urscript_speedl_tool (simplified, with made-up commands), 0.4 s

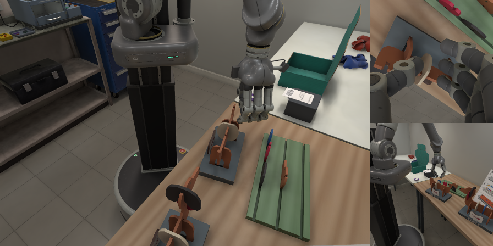R 197 428 537, 2 99 -15, 17 -15 -97, 21, tips 0 -23 176, 30 20 178, 0 20 178, -30 20 178. Base. Camera 1465, 0 66 75, 100 -1 0

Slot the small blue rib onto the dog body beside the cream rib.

speedl(in_tool([0.080, -0.004, -0.001, -0.02, 0.10, -0.68]), a=5)
rq_move(220)
set_thumb([0.000, 0.000, 0.000])
set_index([0.000, 0.000, 0.000])
set_middle([0.000, 0.000, 0.000])
set_ring([0.000, 0.000, 0.000])
set_base([0.000, 0.000, 0.000])
